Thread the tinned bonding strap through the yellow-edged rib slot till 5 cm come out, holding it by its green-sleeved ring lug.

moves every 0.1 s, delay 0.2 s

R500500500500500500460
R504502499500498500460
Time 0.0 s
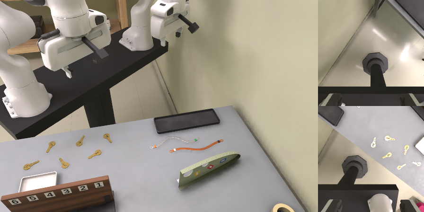C543 R441599399500600500437500422080e341515457 L508609464500600500437500422080e474513570

R511505498500495500460
R522511496500491500500
R533517495500486500460
R540521494500483500472
R543522493500482500500
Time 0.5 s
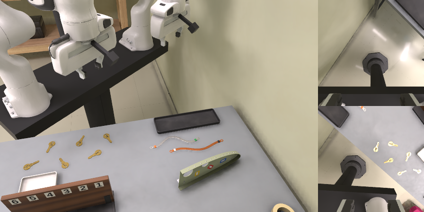C543 R448602398500600500446500416035e346513453 L508609464500600500437500422080e474513570

R545522492500481499500
R546523492500480499500
R545523492499481499500
R545523493499481499500
R545523493500481499500
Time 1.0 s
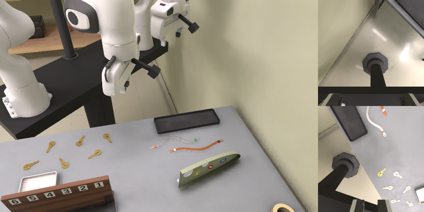C543 R472614394499600501480500402018e371513439 L508609464500600500437500422080e474513570

R545523492500481499500
R545522491500481498500
R545522492500481498500
R545522492499481499500
R545522492499481499500
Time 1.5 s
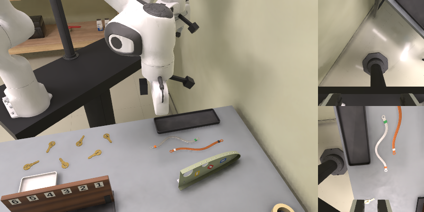C543 R497627389499600501517501401018e394522428 L508609464500600500437500422080e474513570

R545522492500481499500
R543523492500482499500
R537525493500485499500
R527527495499489499500
R516528496499493499500
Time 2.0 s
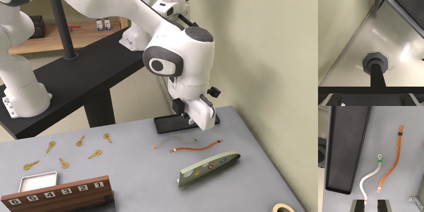C543 R521639386499600501550501414018e414540419 L508609464500600500437500422080e474513570

R507529499
R502525499
R500518500500500499500
R500508500
R500503500
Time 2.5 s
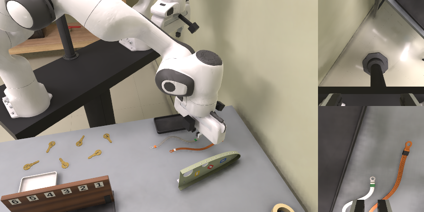C543 R527654384499600500558500418018e422553415 L508609464500600500437500422080e474513570

hold
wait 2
R500502500
R501505499
R501510499500501500500
R501512499
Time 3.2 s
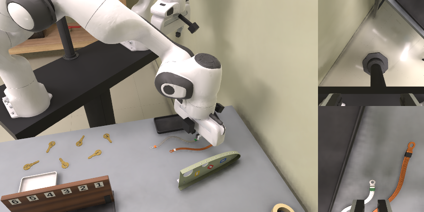C543 R527656384500600500558500418018e423554415 L508609464500600500437500422080e474513570

R500512500
R500510499
R500507499
R500504500
R500502500
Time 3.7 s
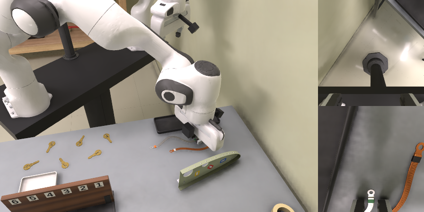C543 R527661384500600500557500418018e425558414 L508609464500600500437500422080e474513570

hold
hold
hold
R500501500500500500489
hold
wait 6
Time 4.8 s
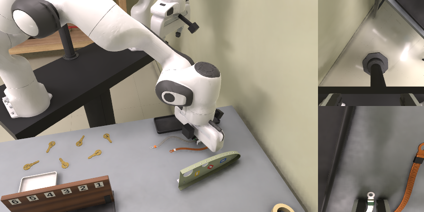C543 R527662384500600500557500418009e425558414 L508609464500600500437500422080e474513570

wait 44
R500497500 L503498492499500501460
R499491501501500499500 L506496482497501503460
R499480502503499496500 L510493469494502506460
R498470504505499493500 L513490458492502508460
R497462505508499489500 L515489451491503509466
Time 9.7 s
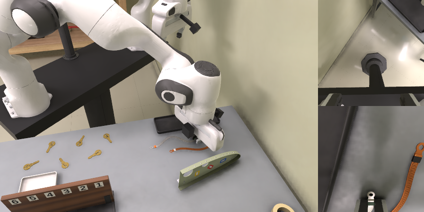C543 R527660384500600501557500418008e424557414 L509608460498600498437497423076e475514568

R492460505511498486500 L516489448490503509500
R485460499512497485500 L517487447490502509500
R478463493512497486500 L517488447490502509500
R472467487512498486500 L515489448489503510500
R469469485512498486500 L510491449489503510500
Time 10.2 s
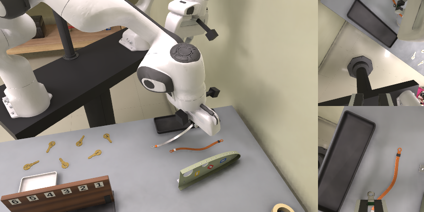C543 R523641386521596516560500420008e411542410 L517602434482597482435475428020e484521551

R468470483512498487500 L502496452490502509500
R469469484512497487500 L492503455491502508500
R470470485511497487500 L482508458492502507500
R472473486510498488500 L477511460492502507500
R478479489508498491500 L473512460492502507500
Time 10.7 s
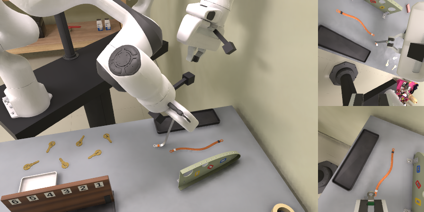C543 R507624378544582536564500423008e390529406 L520598407465588468438452438020e494534534

R486486492506498494500 L474512460492501507500
R494493497504499497500 L475512462492502507500
L477511466492502507500
L483509474494501505500
L488506483496500504500
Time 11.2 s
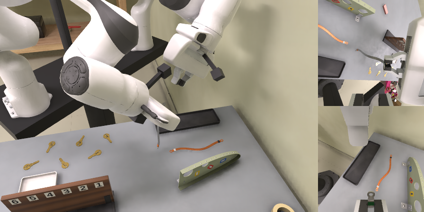C543 R497614373554570547566499425008e380525406 L507604386453577458443437448020e496550521

L493502491
R500500500
hold
hold
hold
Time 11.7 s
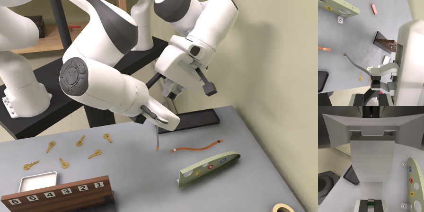C543 R497614373554570547566500425008e380525406 L502607377448572454446431452020e496559515

hold
hold
hold
hold
hold
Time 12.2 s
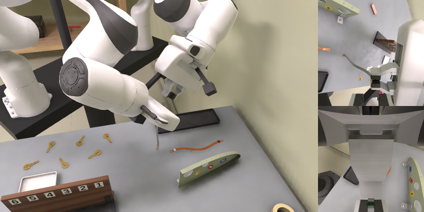C543 R497614373554570547566500425008e380525406 L502607378448572454446430453020e496559516

L499501499
L498503498
L496506497
L495507496
L495507495
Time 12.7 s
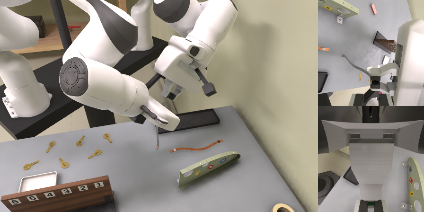C543 R497614373554570547566500425008e380525406 L502608377448572454446430452020e496559515

L495507495
L497506497
L497503498
hold
L499501499
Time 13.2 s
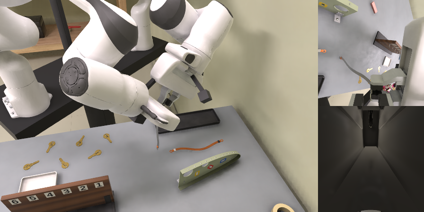C543 R497614373554570547566500425008e380525406 L499611375448572454446430452020e495562513

L500501500500500500491
hold
L500499500
L500499500500500500494
L500500500
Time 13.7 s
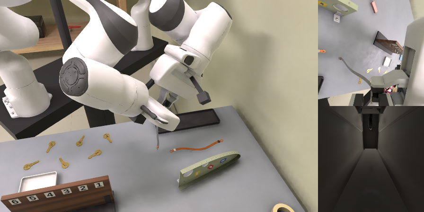C543 R497614373554570547566500425008e380525406 L499612375448572454446430452013e495563513

L500500500500500500497
hold
hold
hold
hold
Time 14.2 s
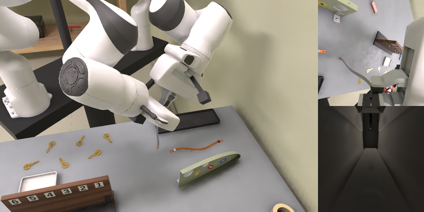C543 R497614373554570547566500425009e380525406 L499612375448572454446431452001e495563513

R500500500500500500510
hold
hold
hold
hold
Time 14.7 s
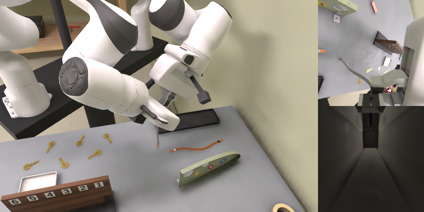C543 R497614373554570547566500425008e380525406 L499612375448572454446431452001e495563513

hold
L500500500499501499500
R500501500503500497500 L500500500495507495500
R500502500506500493500 L500500500489515490500
R499503500510500489500 L501501500482525485500
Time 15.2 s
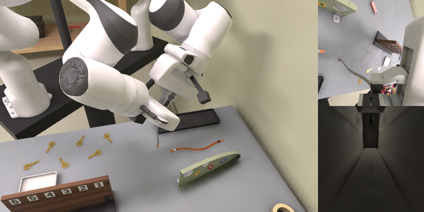C543 R497614373554570547566500425018e380525406 L499612375448572454445431453001e495563513

R499503500513500485500e494510481 L501501500477533480500
R499503499515500483500 L501500500474536477500
R499503499515500483500 L499500500473536477500
R499502499513500486500 L500500500474536478500
R500501499509500490500 L501500500475535478500
